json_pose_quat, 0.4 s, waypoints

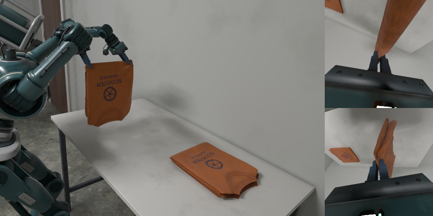R 364 38 1201, 41 -14 -90, -21 95 -24, 7. L 595 89 1200, 60 -6 -80, -20 95 -23, 8. Base. Camera 85 -1238 1491, 46 81 -37, 88 -47 8
{"right": {"position": [0.364, 0.038, 1.201], "rotation": [0.201, -0.127, 0.966, -0.099], "gripper": 0.007}, "left": {"position": [0.595, 0.089, 1.200], "rotation": [0.308, -0.133, 0.939, -0.077], "gripper": 0.008}, "base": [0.000, 0.000, 0.000]}

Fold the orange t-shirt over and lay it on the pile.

{"right": {"position": [0.391, 0.022, 1.202], "rotation": [0.205, -0.136, 0.959, -0.144], "gripper": 0.005}, "left": {"position": [0.622, 0.074, 1.201], "rotation": [0.314, -0.146, 0.930, -0.122], "gripper": 0.004}}
